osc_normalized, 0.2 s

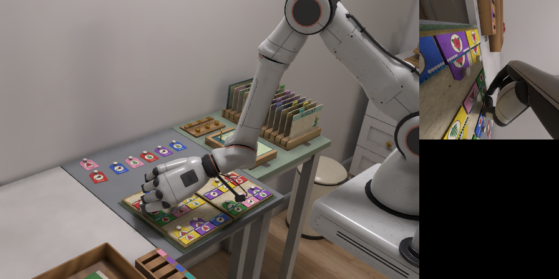R 583 329 26, 72 21 -66, -19 98 10, 0, tips 24 53 155, 26 79 158, 9 64 89, -14 62 79, -31 60 72. Base. Camera -253 1001 825, 60 -64 -48, -69 -72 9

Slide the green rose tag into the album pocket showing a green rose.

[-0.050, -0.005, -0.002, 0.004, 0.017, 0.001, 1.00, -0.006, -0.012, 0.006, -0.006, 0.013, 0.006, 0.000, 0.000, 0.000, 0.000, 0.000, 0.000, 0.000, 0.000, 0.000, 0.000, 0.000, 0.000]
